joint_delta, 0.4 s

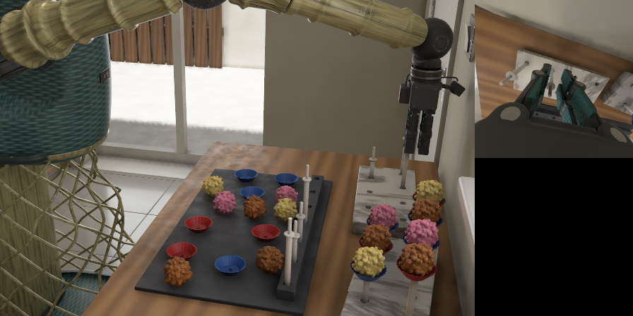R joints 113 12 38 54 -42 -71 25, 989 -142 145, 0 0 -100, -3 -100 0, 22. Torso joints 603. Base. Camera 842 -1386 627, -18 90 -40, 98 20 0

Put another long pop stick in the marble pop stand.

R530510501515505482500500
